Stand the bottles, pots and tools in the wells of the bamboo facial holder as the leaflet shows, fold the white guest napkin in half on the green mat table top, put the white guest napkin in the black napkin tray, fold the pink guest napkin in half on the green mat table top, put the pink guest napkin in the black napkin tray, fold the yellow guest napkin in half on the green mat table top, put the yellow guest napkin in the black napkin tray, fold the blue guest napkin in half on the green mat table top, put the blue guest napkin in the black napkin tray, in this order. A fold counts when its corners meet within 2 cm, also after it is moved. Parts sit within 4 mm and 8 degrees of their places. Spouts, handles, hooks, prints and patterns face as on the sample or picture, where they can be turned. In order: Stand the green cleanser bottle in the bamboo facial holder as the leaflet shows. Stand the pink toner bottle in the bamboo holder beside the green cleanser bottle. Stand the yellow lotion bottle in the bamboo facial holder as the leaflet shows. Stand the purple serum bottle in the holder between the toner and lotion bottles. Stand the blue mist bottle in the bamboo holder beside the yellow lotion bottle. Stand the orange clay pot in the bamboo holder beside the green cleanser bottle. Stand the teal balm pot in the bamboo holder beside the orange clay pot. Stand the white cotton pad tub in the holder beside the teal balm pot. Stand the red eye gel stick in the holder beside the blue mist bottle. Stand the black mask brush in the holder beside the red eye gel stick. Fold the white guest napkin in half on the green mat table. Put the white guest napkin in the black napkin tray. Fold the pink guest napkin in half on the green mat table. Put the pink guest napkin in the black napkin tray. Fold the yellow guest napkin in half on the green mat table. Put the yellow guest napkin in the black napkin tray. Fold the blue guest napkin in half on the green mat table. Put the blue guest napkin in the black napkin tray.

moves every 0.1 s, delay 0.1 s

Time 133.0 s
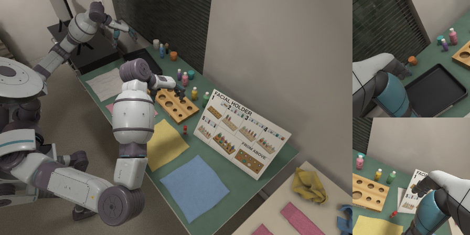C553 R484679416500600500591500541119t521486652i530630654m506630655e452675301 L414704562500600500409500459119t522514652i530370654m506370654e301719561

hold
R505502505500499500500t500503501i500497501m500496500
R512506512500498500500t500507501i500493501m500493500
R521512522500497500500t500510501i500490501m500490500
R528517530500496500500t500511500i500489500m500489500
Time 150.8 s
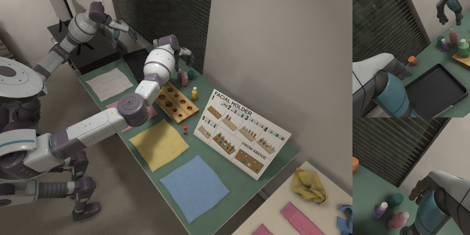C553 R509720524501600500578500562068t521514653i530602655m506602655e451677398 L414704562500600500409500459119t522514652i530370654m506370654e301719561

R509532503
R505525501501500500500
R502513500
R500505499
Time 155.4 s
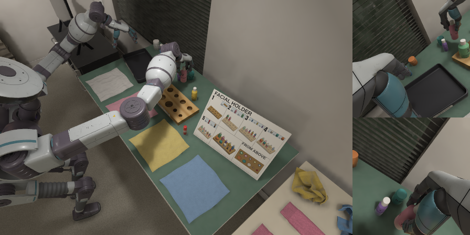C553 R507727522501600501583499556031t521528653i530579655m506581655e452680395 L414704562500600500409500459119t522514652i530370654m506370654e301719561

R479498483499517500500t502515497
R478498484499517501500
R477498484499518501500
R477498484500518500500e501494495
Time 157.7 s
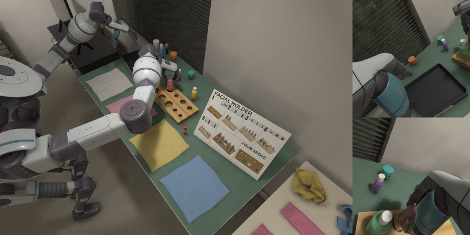C553 R487732508501600500600499508031t521529653i530579655m506581655e454676388 L414704562500600500409499459119t522514652i530370654m506370654e300718561

R500505500
hold
hold
hold
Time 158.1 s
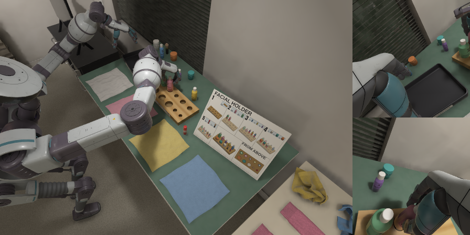C553 R487734507501600500600499508031t521529653i530579655m506581655e455677388 L414704562500600500409499459119t522514652i530370654m506370654e300718561

hold
hold
R500499500
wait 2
R499500499
R499501499t503515497i499488496m501497499
R499502499
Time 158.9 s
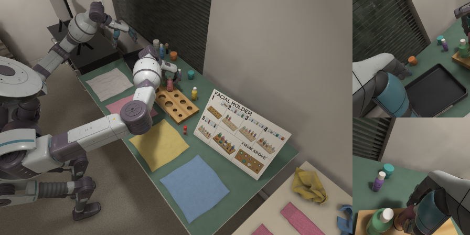C553 R487734507501600500600499508031t521528653i530579655m506581655e455677388 L414704562500600500409499459119t522514652i530370654m506370654e300718561

R500503500
R500504500
R500505500
R500506500
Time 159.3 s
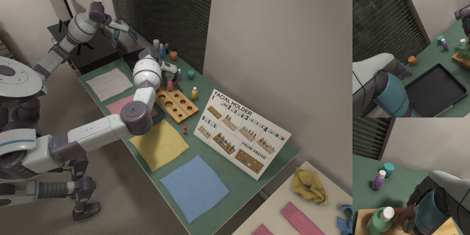C553 R487736507501600500600499508031t522528653i529579655m506580655e455678388 L414704562500600500409499459119t522514652i530370654m506370654e300718561

R500506500
R500506500
R500505500
R500505500
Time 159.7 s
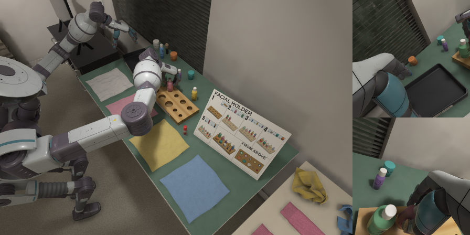C553 R487739507501600500600499508031t522528653i529579655m506580655e455679388 L414704562500600500409499459119t522514652i530370654m506370654e300718561

R500505500
R499504500
R499503500
R500503500
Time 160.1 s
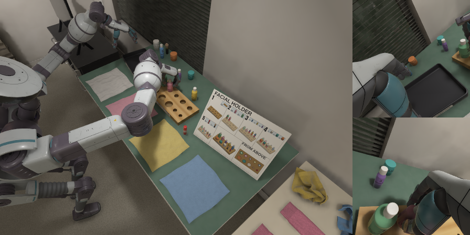C553 R487740507501600500600499508031t522528653i529579655m506580655e455680388 L414704562500600500409499459119t522514652i530370654m506370654e300718561

hold
R500504500
R500500500
hold
hold
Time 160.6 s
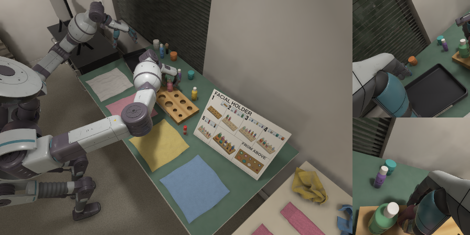C553 R487740507501600500600499508031t522528653i529579655m506580654e455680388 L414704562500600500409499459119t522514652i530370654m506370654e300718561

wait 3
Rt501508499i500494499m500499500
Rt500501500i500499500m500499500
Rt500499500i500501500m500501500
hold
Rt500499500i500501500m500502500
Ri500501500
Rt500496500i500505500m500506500
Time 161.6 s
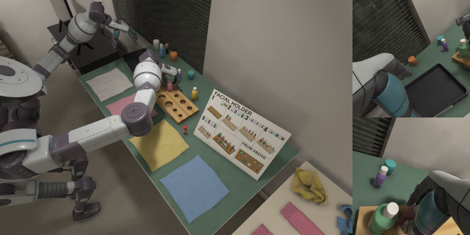C553 R487740507501600500600499508036t521526654i530581655m506582655e455680388 L414704562500600500409499459119t522514652i530370654m506370654e300718561

Rt500493499i500513499m500510499
Rt500491500i500514500m500512500
Rt500491500i500513500m500512500
Rt500495500
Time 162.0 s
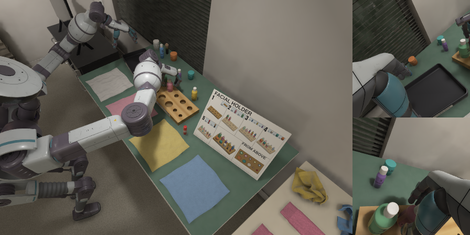C553 R487740507501600500600499508058t521517653i530595655m506595655e455680388 L414704562500600500409499459119t522514652i530370654m506370654e300718561

Rt500498500i500504500
Rt500501500
Rt500502500
hold
Rt500501500
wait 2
R500489500t500499500i500501500m500501500
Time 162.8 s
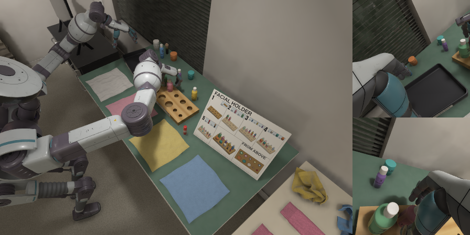C553 R487740507501600500600499508062t521517653i530599655m506599655e455680388 L414704562500600500409499459119t522514652i530370654m506370654e300718561

R500476500
R501460500
R503454499500500501500
R515457494500498501500
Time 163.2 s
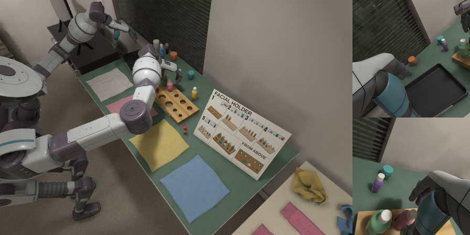C553 R487727507500600500600500509064t521516653i530600655m506600655e454673388 L414704562500600500409499459119t522514652i530370654m506370654e300718561

R529468489500495501500
R542483484500493500500
R547495481500491500500
R549502480500491500500
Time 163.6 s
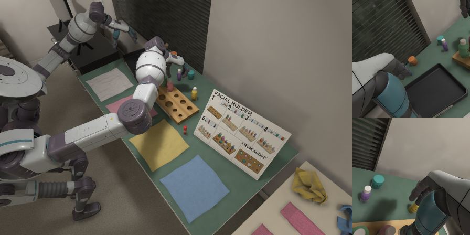C553 R502718501500600499598500518064t521516653i530600655m506600655e456671381 L414704562500600500409500459119t522514652i530370654m506370654e300718561

R548503481501490500500
R548505481501490500500
R545510482501491499500
R533521487501495499500
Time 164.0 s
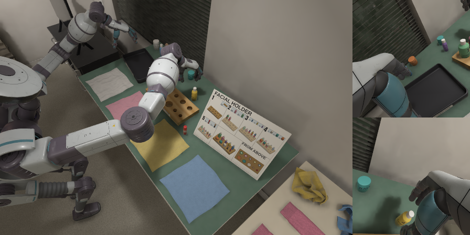C553 R521720493499600500595501531064t521516653i530600655m506600655e458675375 L414704562500600500409500459119t522514652i530370654m506370654e300718561

R518531493
R507532498
R502525499500500500500
R499513500
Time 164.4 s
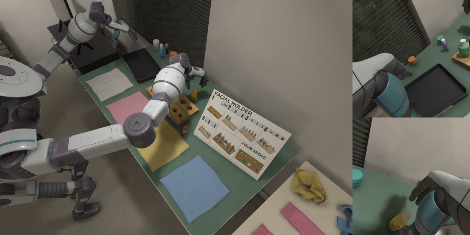C553 R526731491500600500595500532064t521516653i530600655m506600655e459681373 L414704562500600500409499459119t522514652i530370654m506370654e300718561

hold
hold
hold
R500509501
R500518501
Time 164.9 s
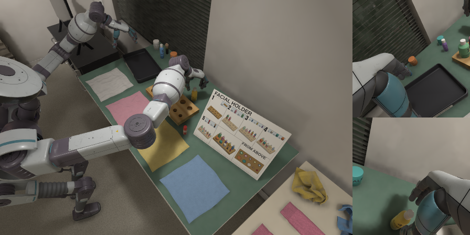C553 R526733491500600500595500532064t521516653i530600655m506600655e459682373 L414704562500600500409499459119t522514652i530370654m506370654e300718561

R500524501
R501522501
R500519501
R499515500
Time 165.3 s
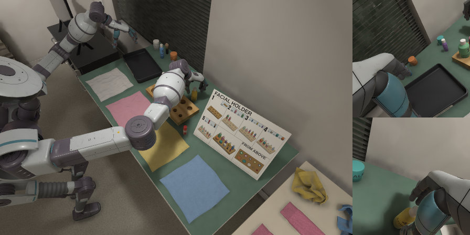C553 R526742492499600500595501532064t521516653i530600655m506600655e460686374 L414704562500600500409499459119t522514652i530370654m506370654e300718561

R500507500
hold
R500500500
hold
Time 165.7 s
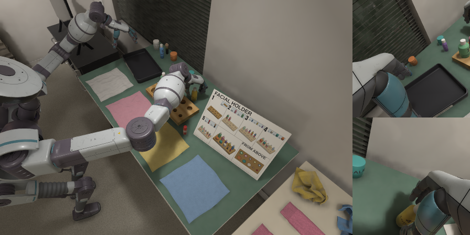C553 R526744492500600500595500532064t521516653i530600655m506600655e460687374 L414704562500600500409499459119t522514652i530370654m506370654e300718561

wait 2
Rt500504500i500496500m500496500
Rt500505500i500495500m500495500
Rt500505500i500495500m500495500
Rt500504500i500495500m500495500
Rt500504500i500495500m500495500
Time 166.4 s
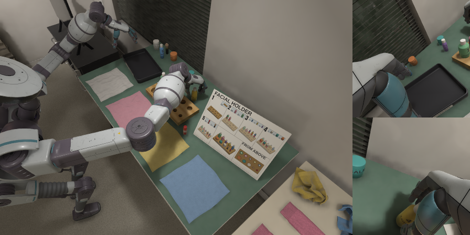C553 R526745492500600500595500532054t521520653i530595655m506595655e460687373 L414704562500600500409499459119t522514652i530370654m506370654e300718561

Rt500504500i500494500m500495500
Rt500504500i500494500m500495500
Rt500504500i500494500m500495500
Rt500504500i500494500m500495500
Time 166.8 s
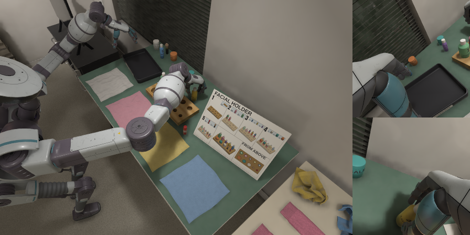C553 R526745492500600500595500532043t522525653i530588655m506589655e460687373 L414704562500600500409499459119t522514652i530370654m506370654e300718561

Rt500505500i500494500m500495500
Rt500505500i500494500m500495500
Rt500505500i500494500m500495500
Rt500505500i500494500m500495500
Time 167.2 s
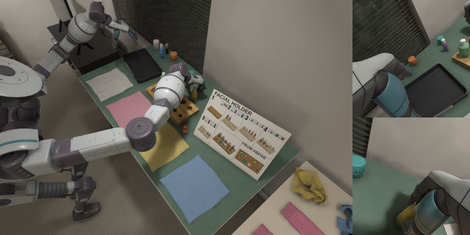C553 R526745492500600500595500532032t522530654i530581655m506582655e460687373 L414704562500600500409499459119t522514652i530370654m506370654e300718561

Rt500500499i500499500m500495500
Rt500504499i500497499m500499499
Rt501510498i500494498m500499499
Rt501516497i500491497m500498498
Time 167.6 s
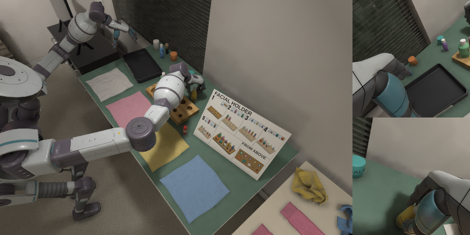C553 R526744492500600500595500532030t521529653i530579655m506579655e460687373 L414704562500600500409499459119t522514652i530370654m506370654e300718561

Rt501513498i500492498
Rm500497499
hold
hold
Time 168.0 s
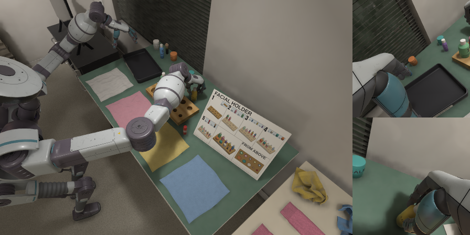C553 R526745492500600500595500532027t521532653i530579655m506580654e460687373 L414704562500600500409499459119t522514652i530370654m506370654e300718561

R500488500t501512497i500491497m500496499
R500476500
R496463498500498500500t502513497i499490497
R490461494500496500500
R481470488500491500500t502515496i499490497
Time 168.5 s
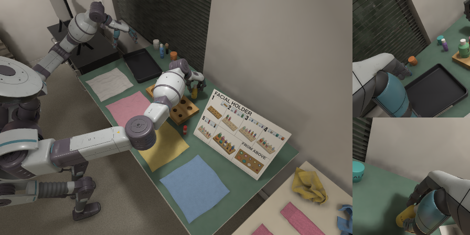C553 R525737492500600500594500533027t521532653i530578655m506580654e460683373 L414704562500600500409499459119t522514652i530370654m506370654e300718561

R475485484500486500500
R471496481500483500500m500496498
R471498481500482501500i500489497
R472502483500484501500
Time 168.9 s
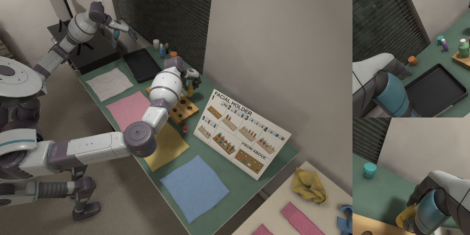C553 R515728485501600500586499551027t521532653i530579655m506580654e462680356 L414704562500600500409499459119t522514652i530370654m506370654e300718561

R475507485500487501500
R484514491500492501500
R493517496
R498513500
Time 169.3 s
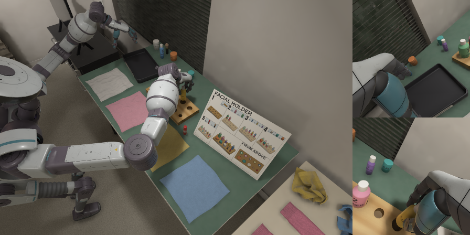C553 R506731480501600500577499564027t521532653i530578655m506580654e462683348 L414703562500600500409500459119t522514652i530370654m506370654e300718561

R500505500
hold
hold
R500500500
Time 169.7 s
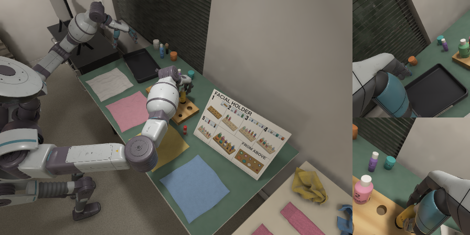C553 R506734480500600500577500564027t521532653i530578655m506580654e462684348 L414704562500600500409499459119t522514652i530370654m506370654e300718561

R501502500
R502504500
R502505500
R501505500
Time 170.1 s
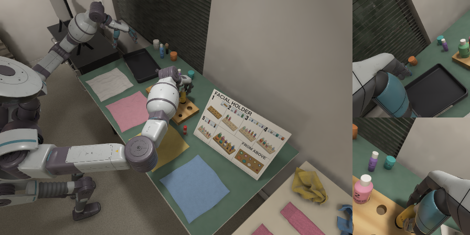C553 R507735480500600500577500564027t521532653i530578655m506580654e463684348 L414704562500600500409499459119t522514652i530370654m506370654e300718561

R500504500
R499503500
R499502500
R500502500
